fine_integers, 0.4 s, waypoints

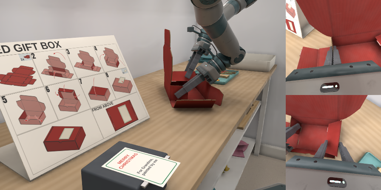R 587 -110 62, 34 30 -89, 43 -89 -14, 48. L 562 111 31, 71 33 -63, 43 -90 0, 2. Base. Camera 299 1038 315, 39 -87 -29, -91 -41 0
58676,-11048,6243,-27873,-5869,-5893,4846,56164,11077,3121,-26121,-5855,-12529,222,0,0,0

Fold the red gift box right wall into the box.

59018,-11279,4475,-28941,-6571,-6690,3024,56234,11183,2528,-26273,-5845,-12263,0,-1,-9,-2
